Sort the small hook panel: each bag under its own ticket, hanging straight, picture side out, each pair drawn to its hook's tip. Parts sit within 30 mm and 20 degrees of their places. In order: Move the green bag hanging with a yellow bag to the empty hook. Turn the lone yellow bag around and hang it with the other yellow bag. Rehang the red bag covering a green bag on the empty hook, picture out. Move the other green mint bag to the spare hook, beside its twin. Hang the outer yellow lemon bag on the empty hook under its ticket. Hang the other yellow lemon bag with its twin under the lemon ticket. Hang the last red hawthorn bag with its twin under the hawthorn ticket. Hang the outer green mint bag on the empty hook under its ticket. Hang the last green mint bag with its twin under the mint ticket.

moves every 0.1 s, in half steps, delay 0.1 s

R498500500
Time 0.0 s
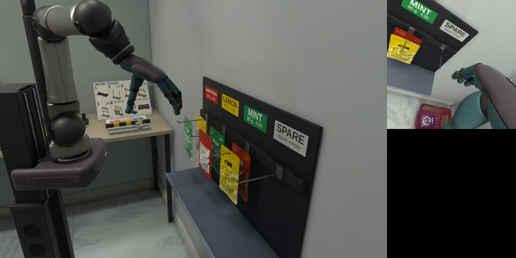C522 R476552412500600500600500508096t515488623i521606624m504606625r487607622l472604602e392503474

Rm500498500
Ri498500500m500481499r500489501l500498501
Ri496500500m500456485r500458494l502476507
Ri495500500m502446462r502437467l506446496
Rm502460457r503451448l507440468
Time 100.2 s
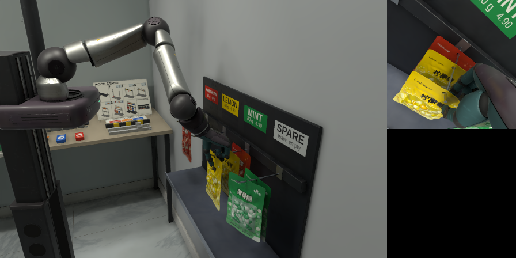C522 R520612454501600500595500531002t515535624i516559626m506544574r490540566l479539560e467510509

Rt500504500i501495500
Rt500504500i501494500
Rt500504500i501494499
Rt500504500i501494498
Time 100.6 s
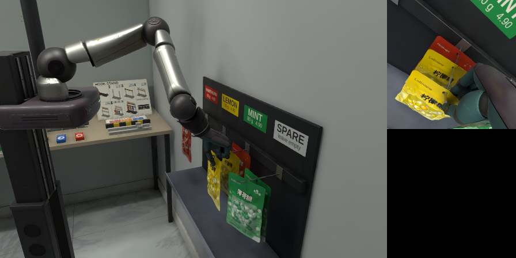C522 R520612454501600500595499531000t515539624i516555626m506544574r490540566l479539560e467510509

Rt500505500i501493498
Rt500505499i500495499
Rt501506498i501494498m500500498r500500498l500500498
Rt501507498i501493498m500500497r500500497
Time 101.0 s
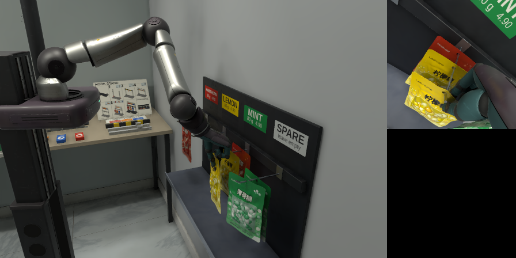C522 R520612454501600500595499531000t514538626i516554626m506544574r490540566l479539559e467510509

Rm500500497l500500498
Rm500500498r500500498
Rl501501499
Rm500500499
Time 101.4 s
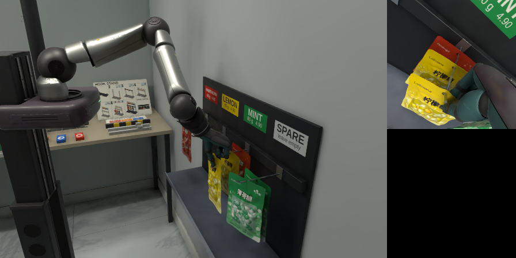C522 R520612454501600500595499531000t513537626i516553626m506544571r490540563l478539557e467510509

hold
hold
hold
hold
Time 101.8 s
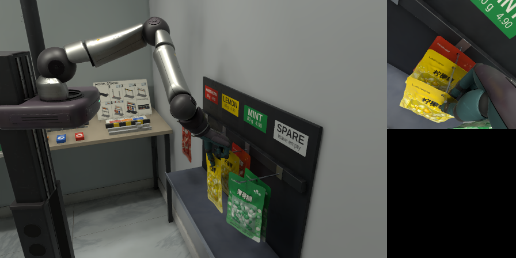C522 R520612454501600500595499531000t517537626i516553626m507544570r490541562l479540557e467510509

hold
hold
hold
hold
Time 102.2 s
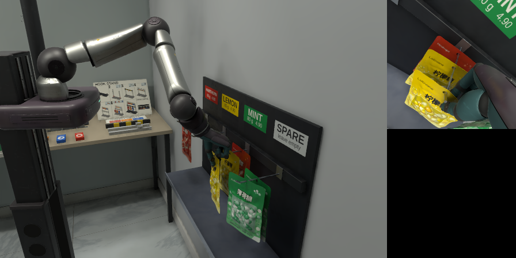C522 R520612454501600500595499531000t517538626i516554626m507544570r490541562l479540557e467510509

hold
R498492498500496500500
R496484496500494502500
R488474492500492502500e498492498
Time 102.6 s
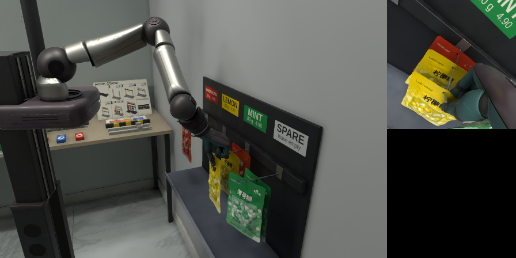C522 R520611454500600500595500532000t517538626i516554626m507544570r490541562l479540557e467510509

R478470488502492502500
R468470486
R460472485
R454474491
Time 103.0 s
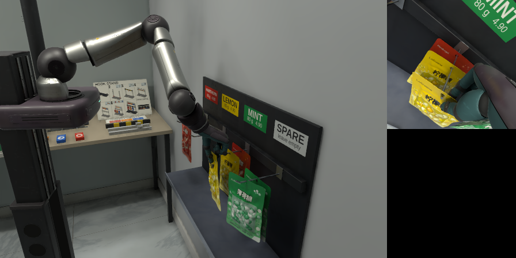C522 R517608453500600500593500536000t517538626i516554626m507544570r490541562l479540557e466508508

R448476501
R438480519
R431482541e469472542
R431486571e455472565
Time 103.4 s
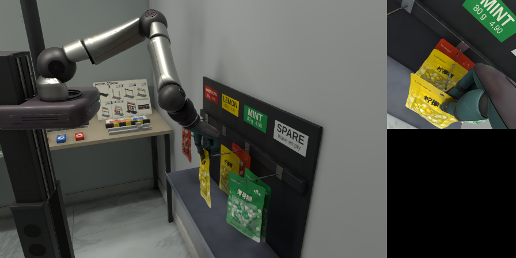C522 R508604453500600501593500536000t517538626i516554626m507544570r490541562l479540557e463503511

R438490599500500500500
R446496617
R454498623e419468589
R464496621
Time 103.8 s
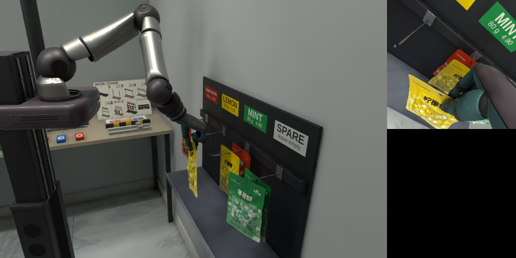C522 R499602469500600500593500536000t517539626i516554626m507544570r490541562l479540557e453497524

R476494614
R488492600
R495492584e437480545
R501494562
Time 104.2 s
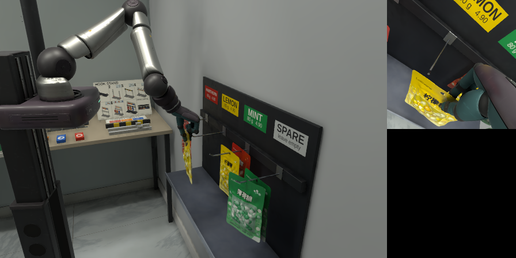C522 R495602487500600500593500536000t517539626i516554626m507544570r490541562l479540557e440493534

R501494544
R500496524
hold
hold
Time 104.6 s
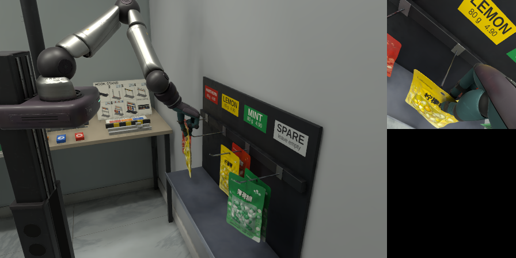C522 R496601494500600500593500536000t518538626i516554626m507544570r490541562l479540557e436492536

hold
hold
hold
hold
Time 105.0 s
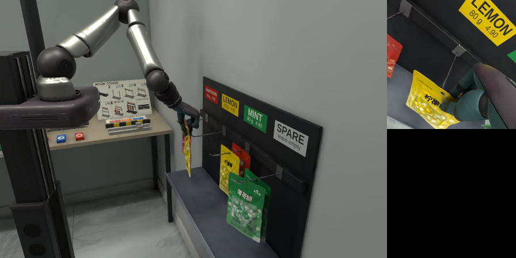C522 R496601495500600500593500536000t518539626i516554626m507544570r490541562l479540557e436492537

R498498496
hold
hold
hold
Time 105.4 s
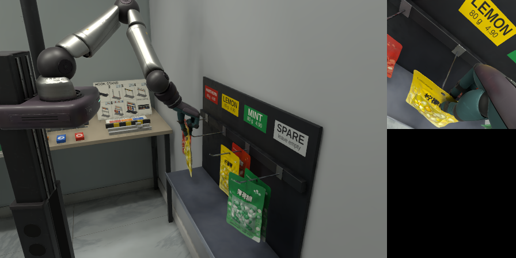C522 R496601495500600500593500536000t518538626i516554626m507544570r490541562l479540557e436492537

hold
hold
hold
hold
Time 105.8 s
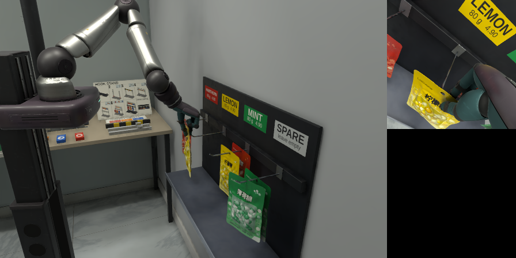C522 R496601494500600500593500536000t518538626i516554626m507544570r490541562l479540557e436492537

hold
hold
hold
hold
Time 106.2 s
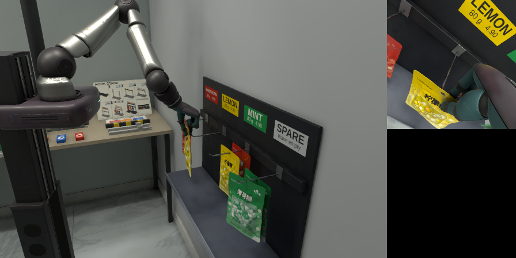C522 R496601494500600500593500536000t518538626i516554626m507544570r490541562l479540557e436492537

hold
hold
hold
hold
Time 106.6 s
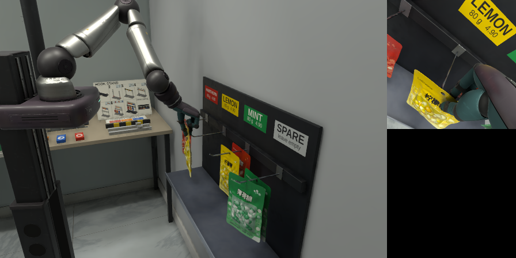C522 R496601495500600500593500536000t518538626i516554626m507544570r490541562l479540557e436492537

hold
R502508498
R508518500
R512526500
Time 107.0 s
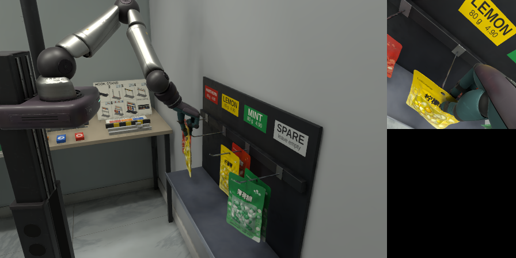C522 R496601495500600500593500536000t518538626i516554626m507544570r490541562l479540557e436492537

R514526500
R514522500
R514516498
R514514498
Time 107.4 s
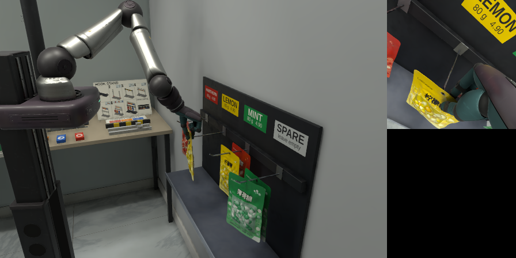C522 R499606495500600500593500536000t518538626i516554626m507544570r490541562l479540557e440496537

R514514498
R514514502
R516514506
R522512510e504518508
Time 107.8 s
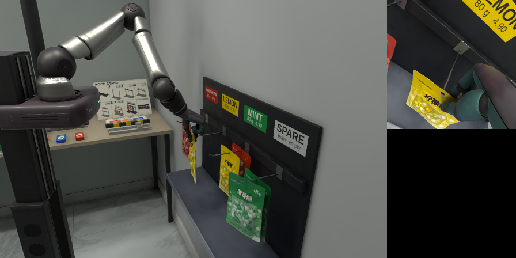C522 R501608495499600501593500536000t518538626i516554626m507544570r490541562l479540557e442498536

R528508512
R538504513
R544500515
R548500517
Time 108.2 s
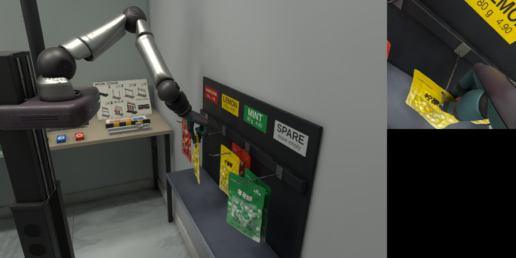C522 R506610497499600500593500536000t518538626i516554626m507544570r490541562l479540557e443500537

R548500517
R542498515
R534498511
Re504508502
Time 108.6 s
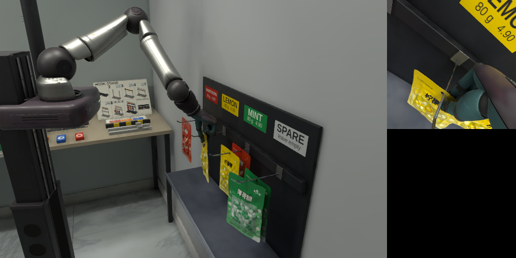C522 R513610500499600500593500536000t518538626i516554626m507544570r490541562l479540557e444501536

hold
hold
hold
hold
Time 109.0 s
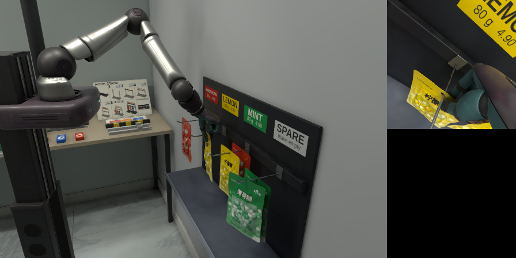C522 R516610501500600501593500536000t518538626i516554626m507544570r490541562l479540557e445502536

hold
hold
R498498498
hold
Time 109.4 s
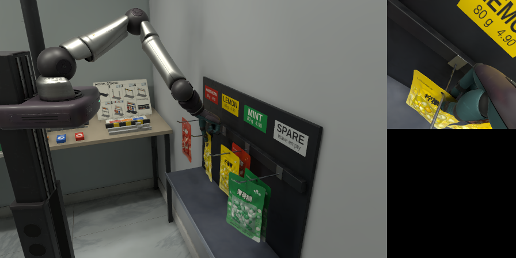C522 R516610501500600500593500536000t518538626i516554626m507544570r490541562l479540557e445502536

hold
hold
hold
R496502496500496500500
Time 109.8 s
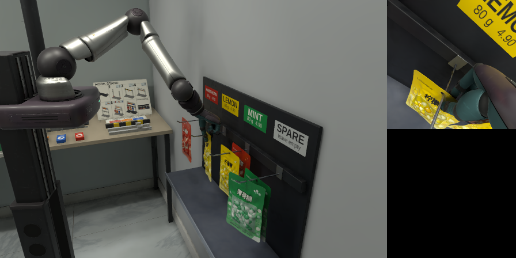C522 R516610501500600500593500536000t518538626i516554626m507544570r490541562l479540557e445502536

R494504496500492498500
R494506496498488498500
R494504496500488498500
hold
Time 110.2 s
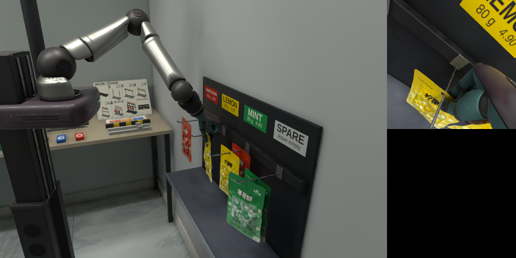C522 R515611501500600500592500540000t518538626i516554626m507544570r490541562l479540557e446503536

R496500496500496500500
Rt498504498i501496499m500500501
Rt498499498i500501499m500500503r500500502l500500501
Rt498496499i499506499m500500504l500500502
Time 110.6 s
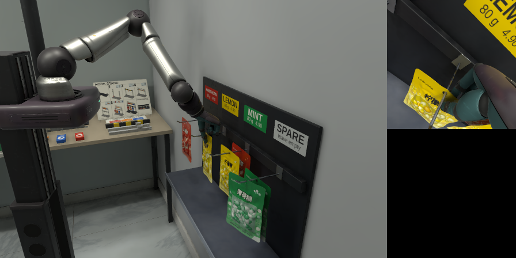C522 R515611501500600500591500542000t516538626i516554626m507544570r490541562l479540557e446503535

Rt499496499i499508499
Ri499506499r500500502
R498498498l500499501
hold
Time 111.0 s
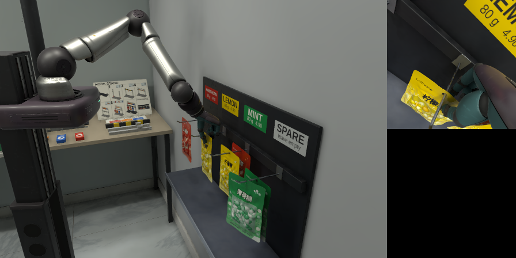C522 R515611501500600500591500542003t515534624i516560625m507544574r490540565l479540559e446503535

hold
hold
R498496498
R498494498
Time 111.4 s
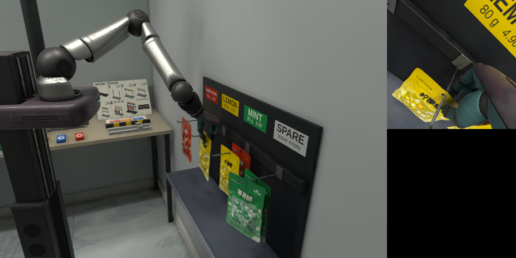C522 R515611501500600500591500542003t515534624i516560625m507544574r490540566l479539559e446503535

R498490498
R498480498
R498464498t500496500i500503500
R496446498502500496500
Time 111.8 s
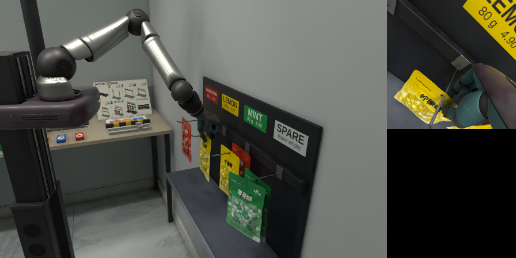C522 R515610501500600500591500542003t515534624i516560625m507544574r490540566l479539559e446502535

R494436496504502492500e472460500
R490440494508504482500
R488452494512508472500
R486464494514508468500
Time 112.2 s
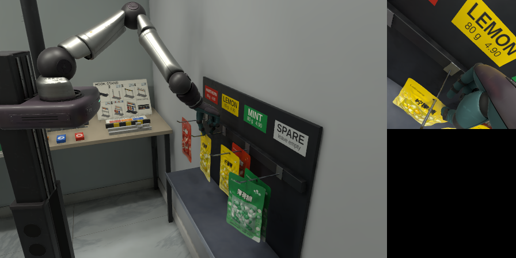C522 R515600501506600502591494541008t515530624i516563625m507544574r490540566l479539559e441495535

R488470492514508470500
R490478492510506476500
R492484492508506482500
hold
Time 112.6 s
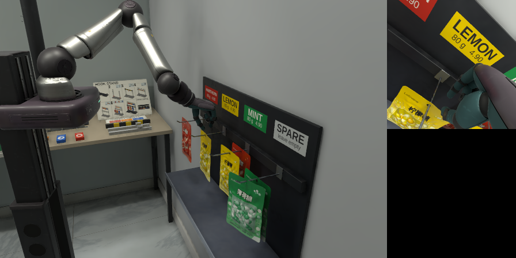C522 R514596501521598508590478537008t515530624i516563625m507544574r490540566l479539559e439495536

hold
hold
hold
hold
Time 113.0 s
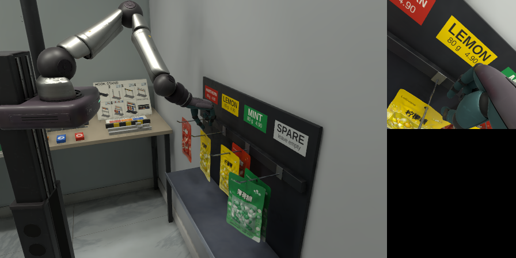C522 R513595500525596509590473535008t515530624i516563625m507544574r490540566l479539559e439495537

hold
R498498498
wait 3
R502498488
R508500478502500498500
R517500460
